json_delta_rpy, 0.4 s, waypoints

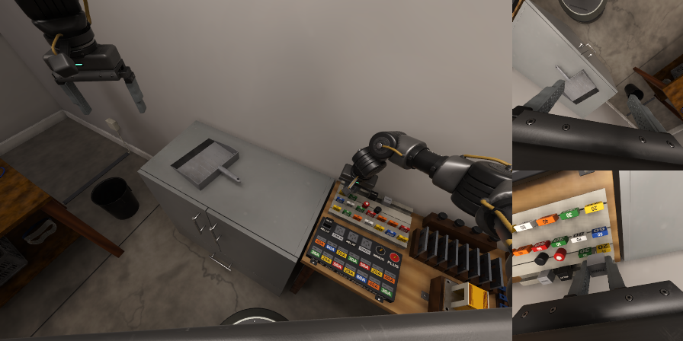R 581 -392 90, 19 -12 -97, 55 83 0, 27. L 552 288 508, 0 0 -100, 0 100 0, 110. Base. Camera 125 -4 806, 62 -3 -79, -5 -100 0

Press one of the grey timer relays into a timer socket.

{"right": {"position": {"x": -105.9, "y": 47.5, "z": -1.1}, "rotation": {"roll": 0.1, "pitch": 0.3, "yaw": -0.1}, "grip": 0.00}, "left": {"position": {"x": 0.3, "y": 0.2, "z": -0.2}}, "base": {"forward": 0.1, "left": 0.0, "turn_left": 0.0}}
